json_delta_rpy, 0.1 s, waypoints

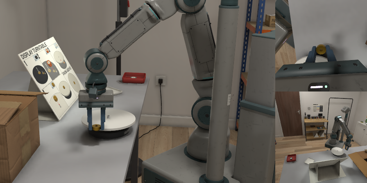R 296 307 80, 1 0 -100, 62 78 0, 29. Base. Camera -662 1036 580, 69 -66 -30, -69 -73 2

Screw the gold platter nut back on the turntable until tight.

{"arm": {"position": {"x": 4.4, "y": -9.6, "z": 9.2}, "rotation": {"roll": 0.0, "pitch": 0.0, "yaw": 4.1}, "grip": 0.00}, "base": {"forward": 0.1, "left": 0.0, "turn_left": 0.0}}
